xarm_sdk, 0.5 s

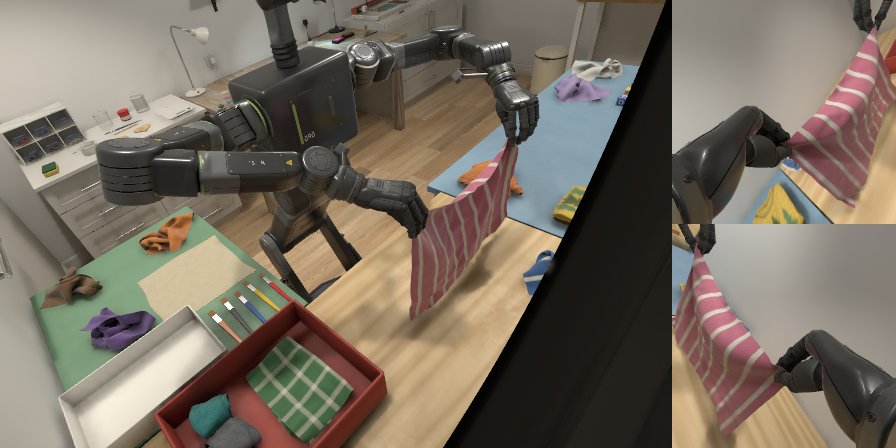R 465 -111 1102, 30 21 -93, 76 54 37, 0, tips 15 39 125, 22 53 126, 5 52 126, -13 47 122, -28 49 110. L 466 268 1103, 31 -21 -93, -76 53 -37, 0, tips 15 -44 124, 23 -54 126, 4 -50 126, -12 -47 121, -28 -49 110. Base. Camera 845 -559 1619, -63 44 -64, 67 72 -17
right.set_servo_cartesian([464.5, -110.5, 1101.7, 158.2, 0.1, 125.2])
right.set_gripper_position(0)
right.move_thumb(15.0, 39.5, 125.4)
right.move_index(21.7, 52.6, 126.2)
right.move_middle(4.5, 52.1, 125.9)
right.move_ring(-12.9, 47.0, 121.6)
right.move_little(-27.8, 49.4, 109.6)
left.set_servo_cartesian([465.6, 267.8, 1102.8, -158.0, 0.0, -125.1])
left.set_gripper_position(0)
left.move_thumb(14.9, -44.3, 124.1)
left.move_index(22.6, -53.5, 126.3)
left.move_middle(3.8, -50.4, 125.6)
left.move_ring(-12.4, -47.1, 121.4)
left.move_little(-27.6, -48.9, 109.5)
base.move(0.0, 0.0, 0.0)

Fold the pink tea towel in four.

right.set_servo_cartesian([448.0, -111.8, 1103.1, 160.6, 0.3, 125.5])
right.move_thumb(17.3, 64.1, 115.6)
right.move_index(19.8, 38.3, 120.2)
right.move_middle(4.5, 44.9, 122.3)
right.move_ring(-12.9, 47.2, 121.6)
right.move_little(-27.7, 49.3, 109.6)
left.set_servo_cartesian([449.2, 268.1, 1104.2, -160.6, 0.0, -125.3])
left.move_thumb(17.3, -64.2, 115.2)
left.move_index(19.5, -38.7, 120.1)
left.move_middle(4.6, -43.7, 123.0)
left.move_ring(-12.4, -47.0, 121.4)
left.move_little(-27.7, -48.9, 109.5)
